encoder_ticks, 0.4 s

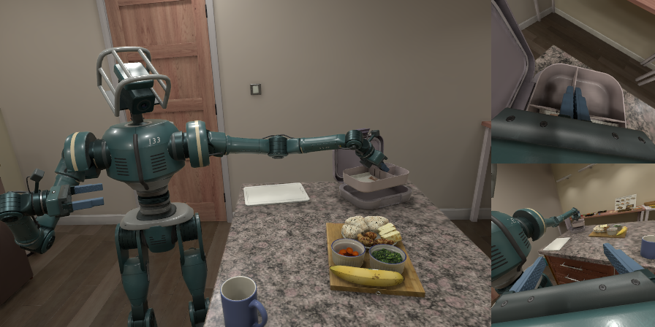R joints 36 24 -10 108 -61 88 -44, 383 -75 255, -27 96 -7, 96 27 1, 110. L joints -34 76 60 46 -149 65 47, 146 942 124, -12 72 -69, 99 16 0, 3. Torso joints 503. Base. Camera 1268 233 597, -94 12 -32, 15 99 -7
2458,2318,1934,3273,1359,3046,1548,110,1665,2908,2734,2571,348,2791,2583,3,503,0,0,2048

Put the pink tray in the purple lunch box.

2458,2318,1935,3273,1359,3046,1549,110,1646,2924,2717,2495,402,2719,2550,0,503,0,0,2048
